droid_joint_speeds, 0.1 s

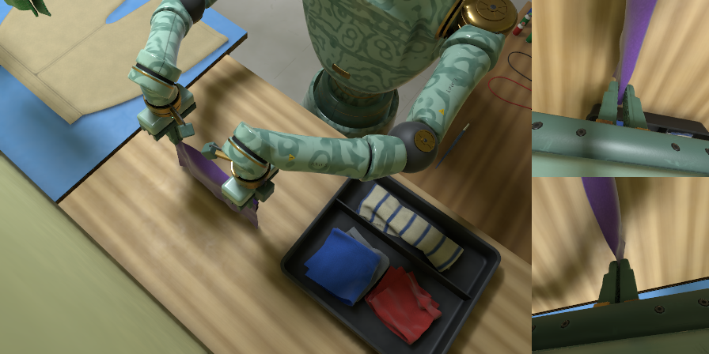R joints 89 15 -55 69 118 -142 8, 632 -131 134, 4 2 -100, 100 -1 4, 2. L joints 98 12 -72 63 120 -127 2, 633 92 134, 3 1 -100, -100 1 -3, 9. Torso joints 213. Base. Camera 855 307 933, -32 -26 -91, -65 76 1

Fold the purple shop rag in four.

[-0.26, 0.35, -0.02, 0.91, -0.15, 0.20, 0.30, 0.99, -0.14, 0.35, -0.07, 0.93, -0.25, 0.20, 0.41, 0.96, 0.000, 0.000, 0.000, 0.00]
